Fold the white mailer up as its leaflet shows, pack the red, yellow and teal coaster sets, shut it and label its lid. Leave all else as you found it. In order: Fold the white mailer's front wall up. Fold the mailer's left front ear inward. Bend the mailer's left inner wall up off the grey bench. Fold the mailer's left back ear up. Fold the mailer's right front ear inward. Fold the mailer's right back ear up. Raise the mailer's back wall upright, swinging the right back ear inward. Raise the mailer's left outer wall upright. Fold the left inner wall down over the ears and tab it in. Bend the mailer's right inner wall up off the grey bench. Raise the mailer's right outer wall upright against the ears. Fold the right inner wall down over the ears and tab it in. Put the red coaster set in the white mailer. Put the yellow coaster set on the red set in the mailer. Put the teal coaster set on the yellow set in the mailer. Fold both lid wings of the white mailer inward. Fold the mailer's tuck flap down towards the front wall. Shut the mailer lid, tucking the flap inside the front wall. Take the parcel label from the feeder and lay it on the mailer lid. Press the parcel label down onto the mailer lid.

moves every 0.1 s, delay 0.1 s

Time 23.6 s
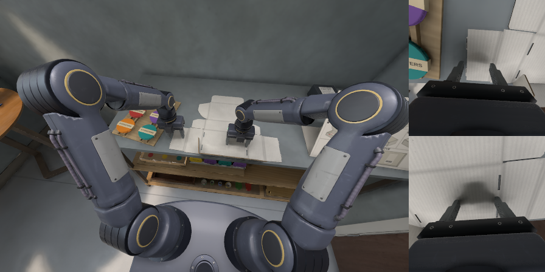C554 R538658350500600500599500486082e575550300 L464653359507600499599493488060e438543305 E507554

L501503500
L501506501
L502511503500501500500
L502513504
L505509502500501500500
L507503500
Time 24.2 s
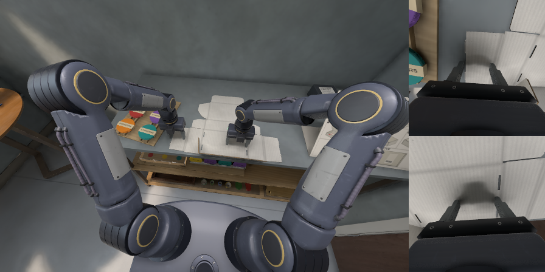C554 R538658350500600500599500486082e575550300 L464657360507600499599493487060e439545308 E507554

L507500499
L506499499
L506495499
L506490499500501497500
L508484499499501494500
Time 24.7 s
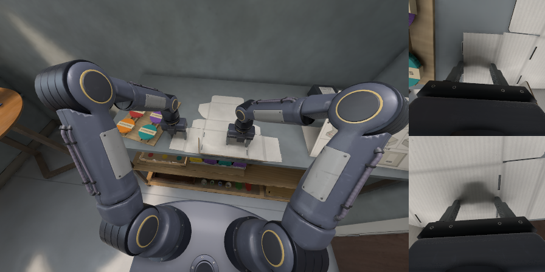C554 R539658350500600500599500486082e575550300 L466657360506600499599494487062e440544308 E507554

L510480499499500492500
L514476498499500491500
L520473497499500491500
L527474496499501493500
L534477495500501495500
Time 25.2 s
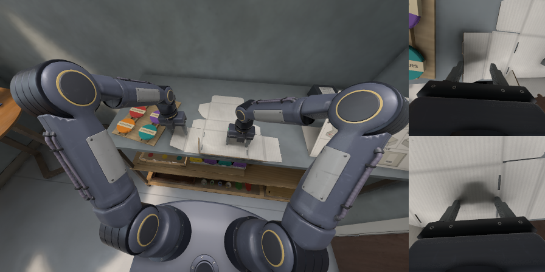C554 R539658350500600501599500486082e575551300 L470645360517599497598483487063e436541302 E507554

L539485494
L541494494
L538504494
L535512495
L528520496
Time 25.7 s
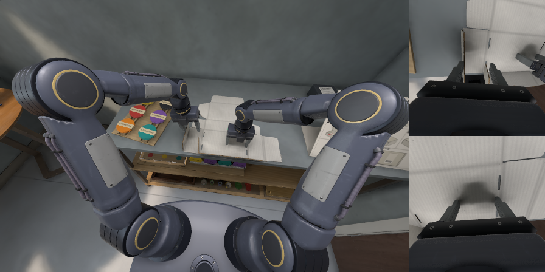C554 R538658350500600501599500486082e575551300 L488640357519598498597481486060e442541303 E507554

L521525497
L514524497
L510519498
L505513499500500500500
L502507499500500501500
